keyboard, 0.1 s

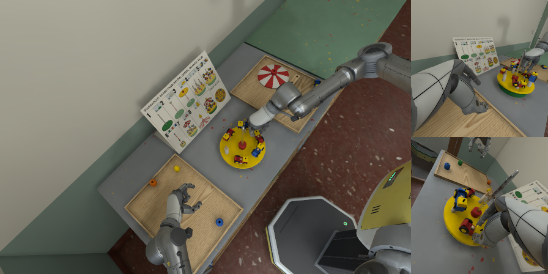R 118 910 464, -4 100 -2, -94 -4 -35, 10, tips 15 31 134, 17 65 135, 7 49 68, -11 46 60. L -144 840 181, 53 75 39, 40 18 -90, 31, tips 13 -18 134, 17 -84 135, 7 -47 80, -11 -44 71. Base. Camera 1013, -11 89 45, 99 13 0

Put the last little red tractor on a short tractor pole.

-
